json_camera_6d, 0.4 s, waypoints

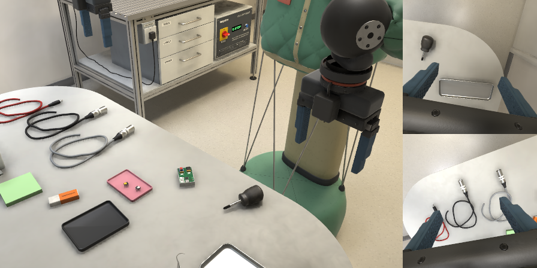R -269 -252 976, -1 83 56, 66 42 -62, 93. L 208 25 619, 2 82 57, 66 42 -63, 97. Camera 577, 1 -83 -56
{"right": {"position": [-0.269, -0.252, 0.976], "rotation": [0.750, -0.365, 0.552, 0.661, 0.421, -0.620], "gripper": 0.093}, "left": {"position": [0.208, 0.025, 0.619], "rotation": [0.755, -0.391, 0.526, 0.655, 0.421, -0.627], "gripper": 0.097}}

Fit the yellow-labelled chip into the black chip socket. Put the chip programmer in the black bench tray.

{"right": {"position": [-0.242, -0.167, 0.930], "rotation": [0.480, -0.485, 0.731, 0.877, 0.269, -0.398], "gripper": 0.066}, "left": {"position": [0.126, 0.039, 0.676], "rotation": [0.506, -0.701, 0.502, 0.848, 0.300, -0.436], "gripper": 0.077}}
